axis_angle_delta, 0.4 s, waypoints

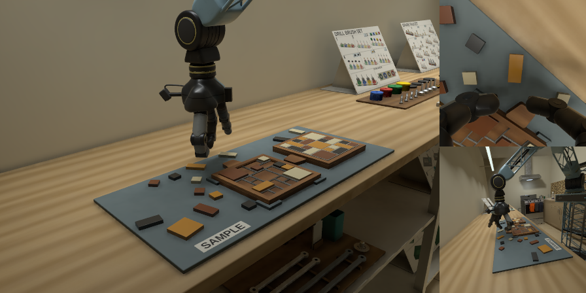R 849 49 58, 0 -1 -100, 35 -94 1, 32, tips 0 -29 158, 30 122 160, 0 27 160, -30 123 159. Camera 378 738 376, 50 -79 -35, -85 -52 -3

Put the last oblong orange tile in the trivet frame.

position: 2.9 0.7 -1.3; rotation: 0.33 -0.47 -0.82 1.2; gripper: 3.2; thumb: 0.0 -0.1 0.0; index: 0.0 0.4 -0.3; middle: 0.0 -0.1 0.0; ring: 0.0 0.2 -0.2
